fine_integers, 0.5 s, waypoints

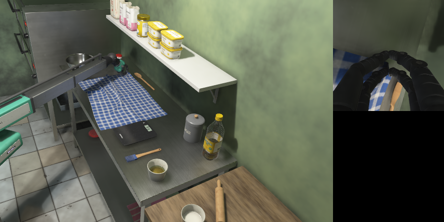R 326 1209 27, 13 69 -71, 24 68 70, 0, tips 18 -4 148, 18 6 149, -18 8 149, -18 -6 149. Camera 1059 -688 1039, -15 81 -56, 97 24 9
32553,120905,2712,4270,28505,11787,0,1824,-428,14775,1842,628,14850,-1842,774,14862,-1842,-641,14876

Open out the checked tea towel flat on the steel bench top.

31987,122764,2688,4273,28502,11785,0,1824,808,14184,1842,-1199,13965,-1842,-1182,13937,-1842,1305,13944
